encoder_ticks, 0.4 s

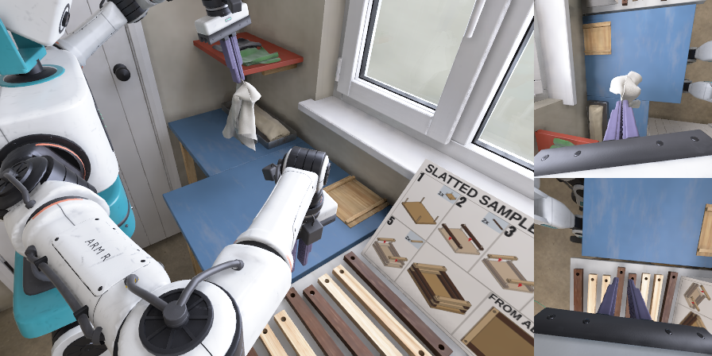R joints 114 75 -118 116 -86 79 -49, 395 -351 911, 3 5 -100, 100 -3 3, 21. L joints 116 22 -85 84 -79 101 -16, 504 90 1142, 21 1 -98, -96 -18 -21, 2. Torso joints 352. Base. Camera 147 -648 1452, 40 66 -63, 85 -52 -1
3342,2903,702,3365,1072,2950,1486,21,3362,2303,1076,3001,1153,3199,1861,2,352,0,0,2048

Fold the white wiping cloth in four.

3319,2935,723,3444,1063,2858,1590,25,3366,2300,1069,2993,1161,3199,1993,0,352,0,0,2048
